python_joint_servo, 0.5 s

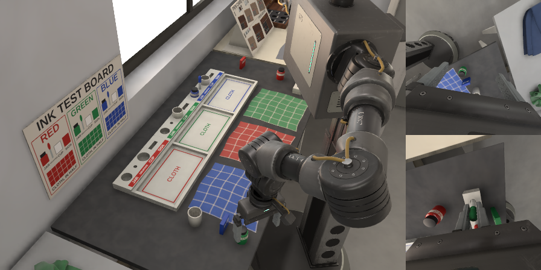R joints -18 81 -122 88 50 -7 29, -150 -627 68, 0 0 -100, -86 50 0, 15. L joints 101 67 -125 135 -68 -15 -97, 328 401 222, 0 0 -100, 94 33 0, 110. Torso joints 877. Base. Camera 535 998 1075, -8 -76 -65, -99 10 0
right.servo_j([-0.321, 1.412, -2.122, 1.535, 0.873, -0.128, 0.506])
right.gripper.move(0.015)
left.servo_j([1.758, 1.172, -2.190, 2.349, -1.190, -0.254, -1.697])
left.gripper.move(0.110)
torso.move(0.877)
base.move(0.000, 0.000, 0.000)

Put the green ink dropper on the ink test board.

right.servo_j([-0.346, 1.482, -2.135, 1.624, 0.916, -0.116, 0.457])
right.gripper.move(0.012)
left.servo_j([1.757, 1.173, -2.190, 2.348, -1.189, -0.254, -1.700])
